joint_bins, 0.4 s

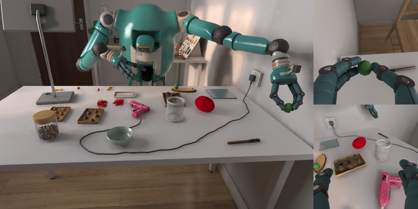R joints 29 34 -15 128 68 -62 66, 418 -30 170, 31 85 -42, 94 -34 0, 126, tips 0 -75 146, 12 74 147, -12 74 147. L joints 82 49 -2 17 -134 56 -121, 746 550 157, 63 4 -78, -1 -100 -6, 19, tips 0 18 145, 12 -17 147, -12 -20 147. Torso joints 442. Base. Camera 1375 54 452, -90 2 -43, 0 100 3

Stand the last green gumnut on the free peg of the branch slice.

128 128 128 128 129 128 127 255 128 128 128 128 128 128 128 128 128 106 141 144 190 129 177 133 9 128 128 128 128 128 128 128 128 128 128 128 128 128
